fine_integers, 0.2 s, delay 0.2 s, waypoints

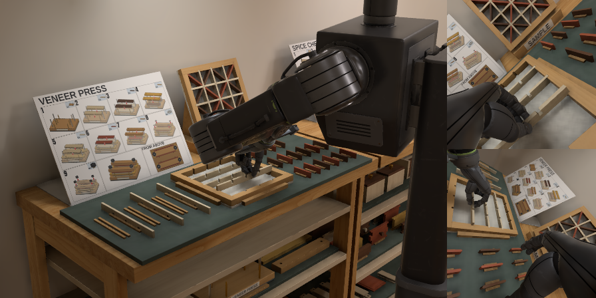R 379 -413 163, 0 0 -100, 87 50 0, 81, tips 13 -11 103, 20 89 104, 5 90 105, -9 33 56, -18 32 50. L 420 -171 51, 0 -2 -100, -95 31 0, 2, tips 12 -33 105, 17 -47 105, 3 -47 104, -8 -34 56, -18 -33 50. Base. Camera -320 1216 705, 48 -80 -35, -86 -51 0
37890,-41340,16297,15722,27178,48,8060,1266,-1059,10322,1973,8897,10428,545,8961,10528,-854,3344,5564,-1787,3243,5015,42004,-17126,5093,18390,-25288,227,196,1217,-3259,10466,1744,-4736,10522,329,-4693,10418,-826,-3423,5559,-1810,-3320,4970,0,0,0

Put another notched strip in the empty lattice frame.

37914,-41296,16317,15722,27176,52,8060,1252,-1034,10329,1925,8900,10427,547,8962,10528,-858,3358,5610,-1745,3244,5019,42054,-17102,4018,18357,-25246,164,0,1320,-4031,10270,1760,-4362,10415,367,-4387,10275,-830,-3334,5554,-1795,-3320,4965,93,62,-4
